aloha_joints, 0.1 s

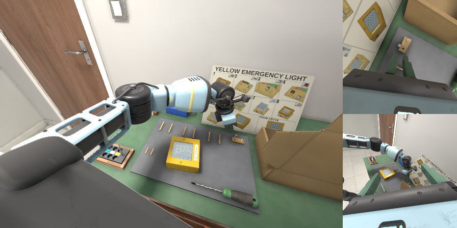R joints 81 57 -14 126 -71 72 -20, 376 -186 1349, 41 84 -35, 88 -25 41, 110. L joints 98 9 -90 57 -87 61 -20, 624 -11 965, 17 -38 -91, -91 -41 0, 16. Torso joints 485. Base. Camera 131 38 1415, 67 35 -66, 46 -89 0
[1.709, 0.165, -1.572, 1.002, -1.521, 1.070, -0.354, 0.14, 1.411, 1.000, -0.245, 2.204, -1.244, 1.256, -0.349, 1.00, 0.485, 0.000, 0.000, 0.000]

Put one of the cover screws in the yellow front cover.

[1.694, 0.121, -1.576, 0.934, -1.530, 1.053, -0.369, 0.14, 1.410, 1.000, -0.245, 2.204, -1.243, 1.255, -0.349, 1.00, 0.485, 0.000, 0.000, 0.000]
